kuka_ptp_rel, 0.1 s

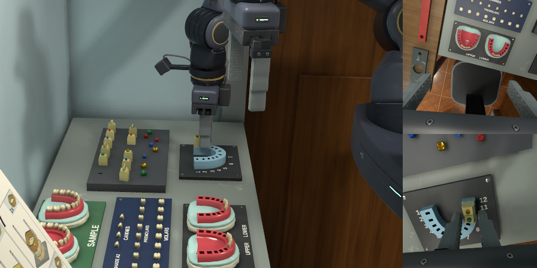R joints 13 38 7 110 -42 38 44, 429 -250 40, -2 1 -100, -29 -96 0, 23. L joints -29 26 -7 90 -16 73 29, 451 95 275, 0 0 -100, 0 -100 0, 110. Torso joints 519. Base. Camera 686 934 580, -19 -90 -40, -98 19 4

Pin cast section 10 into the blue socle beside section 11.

R: PTP_REL {A1 -0.14, A2 -0.79, A3 0.39, A4 -0.04, A5 0.62, A6 0.88, A7 -0.36}
